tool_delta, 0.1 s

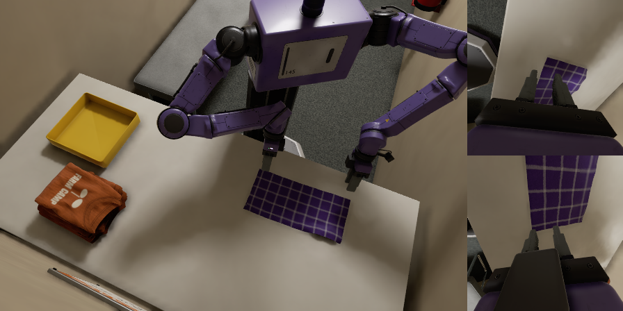R 143 1023 539, -9 92 -38, -16 -39 -90, 32. L 440 1025 463, -10 92 -39, -15 -40 -91, 32. Base. Camera 1093, 2 87 49, 100 -2 0

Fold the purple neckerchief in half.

R498528502506506484500 L491505492505505485500 B500500500
